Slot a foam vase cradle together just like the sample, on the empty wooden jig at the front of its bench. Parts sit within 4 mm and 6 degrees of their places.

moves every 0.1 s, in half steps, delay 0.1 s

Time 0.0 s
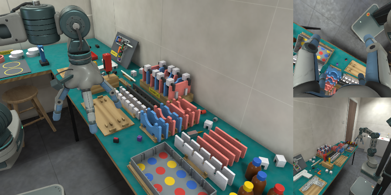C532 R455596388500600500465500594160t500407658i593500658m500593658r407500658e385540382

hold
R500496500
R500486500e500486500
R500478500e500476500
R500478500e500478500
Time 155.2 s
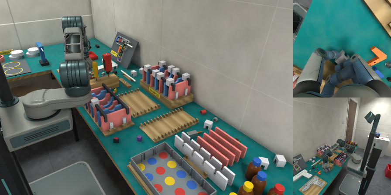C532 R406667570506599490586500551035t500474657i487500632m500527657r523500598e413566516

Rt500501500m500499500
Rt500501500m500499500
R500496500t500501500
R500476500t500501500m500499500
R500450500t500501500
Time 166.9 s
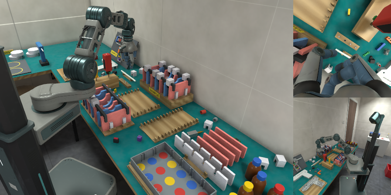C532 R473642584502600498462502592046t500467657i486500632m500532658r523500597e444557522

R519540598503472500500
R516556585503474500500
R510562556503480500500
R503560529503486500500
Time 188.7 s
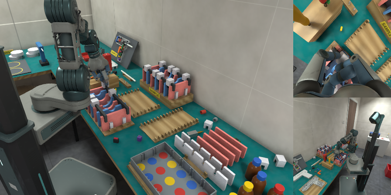C532 R441641521519597512555499416026t500479658i487500632m500524658r523500597e425536455

R500518500e492504512
R500512500
hold
hold
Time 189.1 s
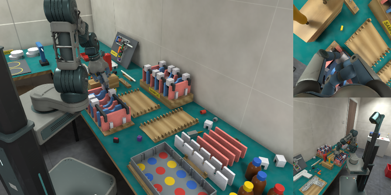C532 R441644521519597512555499416026t500479658i487500632m500524658r523500597e424536457

Rt500501500
hold
Rt500499500m500501500
hold
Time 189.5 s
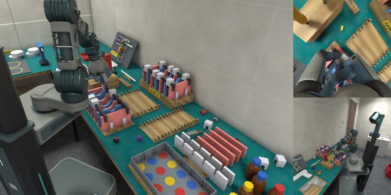C532 R441645521519597512555499416026t500479658i487500632m500524658r523500597e424536457

hold
Rt500499500m500501500
Rt500499500
Rm500501500
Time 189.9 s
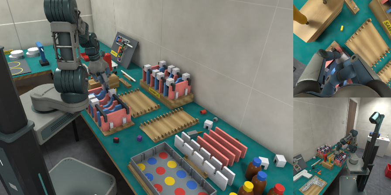C532 R441645521519597512555499416028t500478658i487500632m500525658r523500597e424536457

Rt500499500
Rm500501500
Rt500499500
Rm500501500
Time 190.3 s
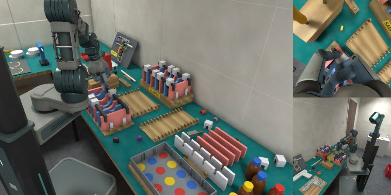C532 R441645521519597512555499416029t500477658i487500632m500525658r523500597e424536457

Rt500499500m500501500
Rt500499500
Rm500501500
Rt500488499i497500497m500504500
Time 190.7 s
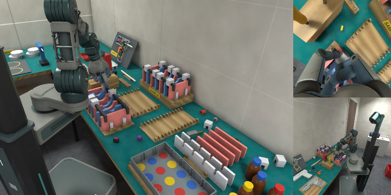C532 R441645521519597512555499416031t500476657i487500632m500526658r523500597e424536457

Rt500490497
Rt500489498m500504501
Rt500497501m500505501
R500490500t500501502m500506501
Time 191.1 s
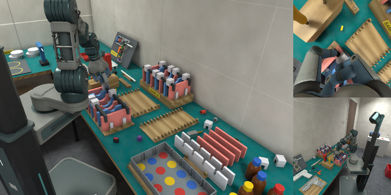C532 R441644521519597512555499416046t500465656i486500632m500529658r523500597e424536457

R500468500t500503502m500507501
R501442502500502500500t500504501m500501500
R501418504502504499500m500498499
R503404510503506497500t500502500m500496499
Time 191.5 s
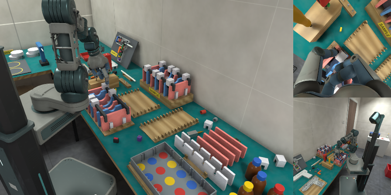C532 R441633521520597512554500416046t500468658i486500632m500534658r523500597e424536450

R507396518502508496500
R517402536502508496500
R527420561502508496500
R535452580503508495500
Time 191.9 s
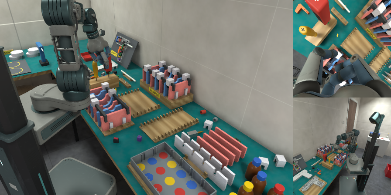C532 R444615527522597514550501413043t500469658i486500632m500531658r523500597e425536448

R539492595505508496500
R543524599505508496500
R546544597505508496500
R548552593506508495500
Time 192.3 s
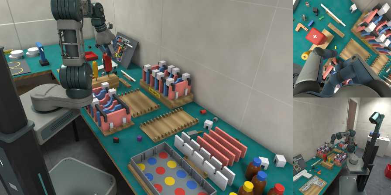C532 R452614546525596514545502411043t500469658i486500632m500531658r523500597e426536466

R550554589506508495500
R553556586506508495500
R559556584506508495500e521538589
R563556580506508495500
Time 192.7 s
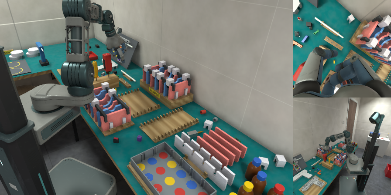C532 R463625565528595515539503408043t500469658i486500632m500531658r523500597e429540486

R567556575507508496500
R570558575507508496500
R573556569506506495500
R578556566506506495500
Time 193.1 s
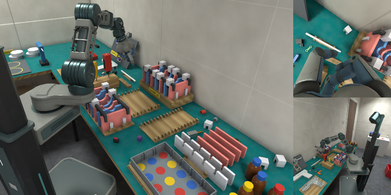C532 R478637580531593517534506406043t500469658i486500632m500531658r523500597e435550504

R579556564509508495500
R579556564507508496500
R579556562507508496500
R571558555506506495500
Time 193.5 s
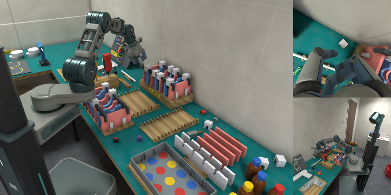C532 R494648594534592518528508405043t500469658i486500632m500531658r523500597e443561520

R552558540506504495500e525560539
R532546526
R513528510
R504512505
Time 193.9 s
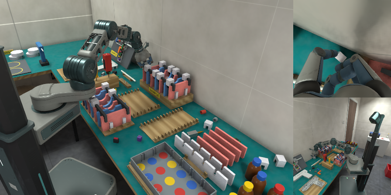C532 R504658602537591520526510404043t500469658i486500632m500531658r523500597e448573529

hold
hold
R500500497500502500500
R499500498
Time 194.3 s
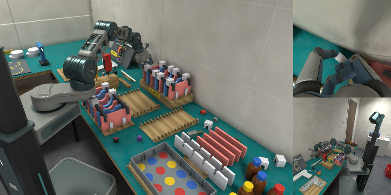C532 R504659602537591520526511404043t500469658i486500632m500531658r523500597e449574530

hold
Rt500498500m500502500
hold
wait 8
R502514499i498500498
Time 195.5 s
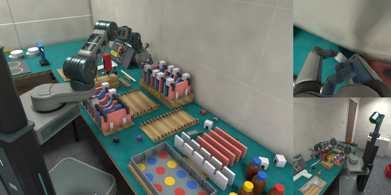C532 R504659602537591520525511404046t500467658i486500632m500533658r523500597e449574530

R502530499
R502536499
R500532500
R502522499
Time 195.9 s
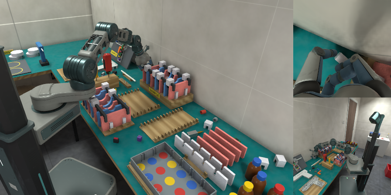C532 R504664602537591520525511404046t500467658i486500632m500533658r523500597e449576531

hold
R500502500
hold
hold
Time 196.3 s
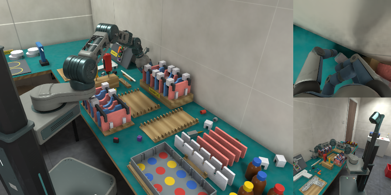C532 R504667602537591520525511404046t500467658i486500632m500533658r523500597e450578531

R500500500
Rt500501500m500499500
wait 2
Rt500501500m500499500
hold
Rt500501500m500499500
Rt500501500
Rm500499500
Rt500501500
Rt500501500m500499500
hold
Rt500501500m500499500
Rt500501500
Rm500499500
Rt500501500
Rt500501500m500499500
Rt500501500
Rt500501500m500499500
Rt500501500
Rt500501500m500499500
Rt500501500m500499500
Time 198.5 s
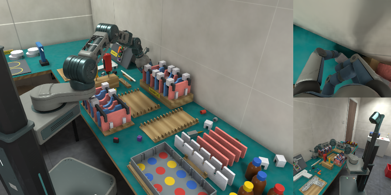C532 R504667602537591520525511404036t500473657i486500632m500528658r523500597e449578532

Rt500501500
Rt500501500m500499500
Rt500501500m500499500
Rt500501500
Rt500501500m500499500
Rt500501500
Rt500501500m500499500
Rt500501500
Rt500501500
hold
Rt500501500
hold
R500498500
R500476500t500501500
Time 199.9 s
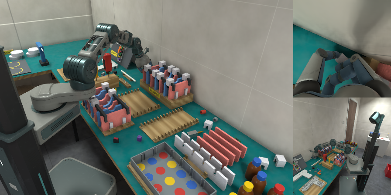C532 R504667602537591520525511404033t500475658i486500632m500527658r523500597e449578532

R500448500
R500418500m500499500
R499400496500498500500t500501500
R484408474495486504500
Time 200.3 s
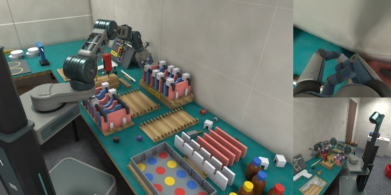C532 R504654602537591520526511404032t500476658i486500632m500527658r523500597e448572530

R467432447491474505500e491444435
R454450429489466506500t500501500m500499500e491448420
R449458423488462507500
R448460421489462506500
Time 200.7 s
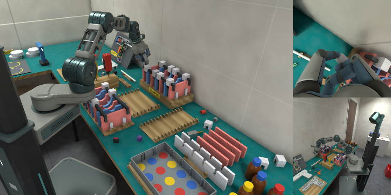C532 R497640590530593522544507410032t500476658i486500632m500527658r523500597e446561517

R448464421491462508500t500501500
R448464418491462508500
R450462417491460508500
R451462419492460506500
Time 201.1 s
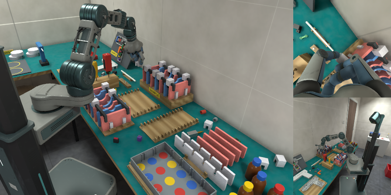C532 R485632573521595523567504426032t500476658i486500632m500527658r523500597e443550499

R454462416495462507500
R458462415495462507500
R461462413496460508500
R464462413496460508500
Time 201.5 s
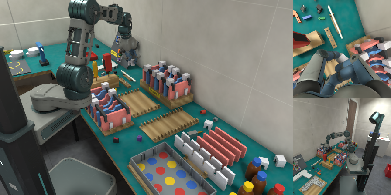C532 R475622553509596525587504450032t500476658i486500632m500527658r523500597e437540475

R469462409498460507500
R472462409499460506500
R476462408499460506500
R479464408501462507500
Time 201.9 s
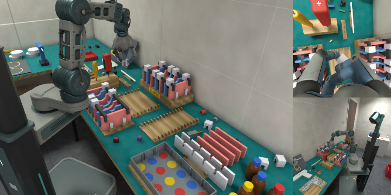C532 R469615536500597526596507474032t500476658i486500632m500527658r523500597e432538462

R482464406502462506500
R485470403504460507500
R484478402504460507500
R485500403505460506500e490504456
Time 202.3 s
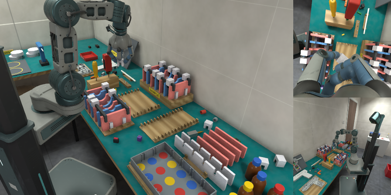C532 R465608516490596527599510502032t500476658i486500632m500527658r523500597e427536449

R485524406507462505500
R489552421508462506500
R493576441508462506500
R497592461509462505500
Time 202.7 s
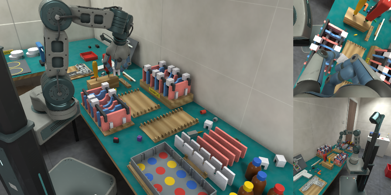C532 R462615498479594527594512530032t500476658i486500632m500527658r523500597e424537441

R497596474511464504500
R500588487510468502500
R501572494507476499500
R499546498504486499500
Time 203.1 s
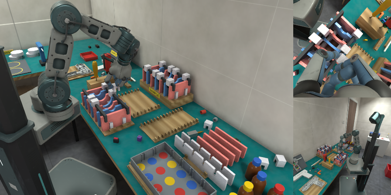C532 R461634493469591528584512554032t500476658i486500632m500527658r523500597e431540441

R500520500
R500506500
hold
hold
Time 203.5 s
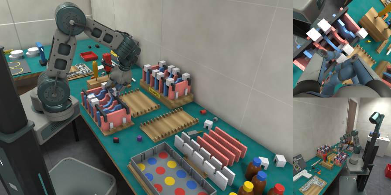C532 R461639493468591528581511557032t500476658i486500632m500527658r523500597e435541443

hold
hold
R499508496500502500500
R498518494
R499524496
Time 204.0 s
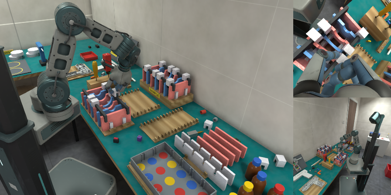C532 R461640493468591528582511556032t500476658i486500632m500527658r523500597e434541443

R500524497
R500522500500502497500
R500518500
R500510500500500500500
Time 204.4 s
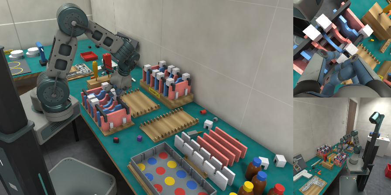C532 R461645492469591529582510556032t500476658i486500632m500527658r523500597e436542443

R500504500
hold
hold
Rt500499499m500501499
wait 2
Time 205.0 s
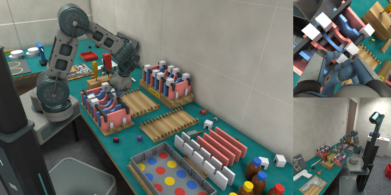C532 R461646492469591528582510556032t500476658i486500632m500527658r523500597e437542444

Rt500499499m500502500
Rt500498500m500501501
Rm500501500
Rt500498500m500501500
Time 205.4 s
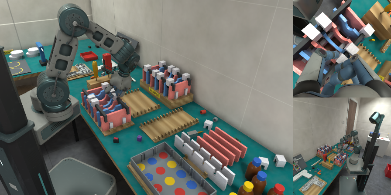C532 R461646492469591528582510556036t500474657i486500632m500529658r523500597e436542444

Rt500498500m500501500
Rt500498500
Rt500498500m500501500
Rt500497500
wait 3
Ri497500497
hold
R500494500
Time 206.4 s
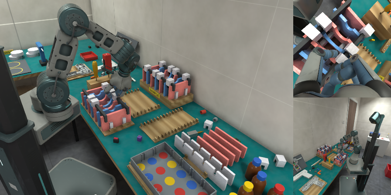C532 R461646492469591528582510556042t500470657i486500632m500530658r523500597e436542444

R500464500
R500430500
R500406500
R498398501e473490483
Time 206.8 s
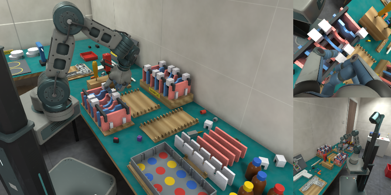C532 R461635492469591529582510556042t500469657i486500631m500530658r523500597e433540442

R500410500
R499430498
R500460500
hold
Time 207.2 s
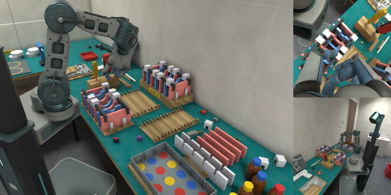C532 R461618492470591528582510556042t500469657i486500631m500530658r523500597e428538439

hold
hold
R501500502
hold
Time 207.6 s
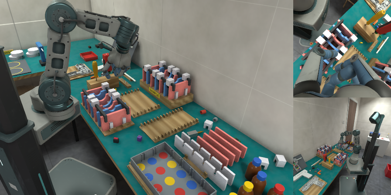C532 R461617492469591528582510556042t500469657i486500631m500530658r523500597e429538440

B500500502
B500500508
B500500518
B500500528
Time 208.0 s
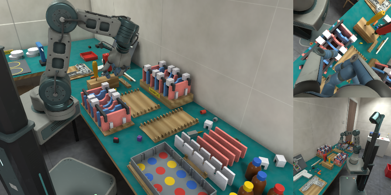C532 R460617493469591528581510557042t500469657i486500631m500530658r523500597e429538440

R498500501 B500500537
B500500545
B500500552
B500500558
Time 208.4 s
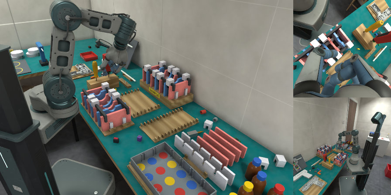C532 R455617503465591524574510567042t500469657i486500631m500530658r523500597e430538446

B500500564
R498500501 B500500569
B500500573
B500500577
